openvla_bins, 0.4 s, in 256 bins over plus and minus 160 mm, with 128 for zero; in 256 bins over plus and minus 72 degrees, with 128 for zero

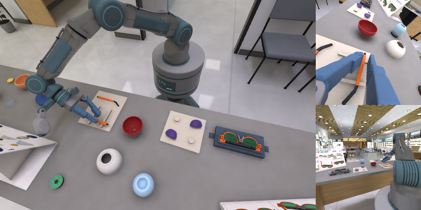R -271 62 684, 76 60 27, -34 71 -62, 15. Base. Camera 644, -5 -55 -83

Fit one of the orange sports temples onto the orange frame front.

127 128 129 129 129 128 42 128 128 128
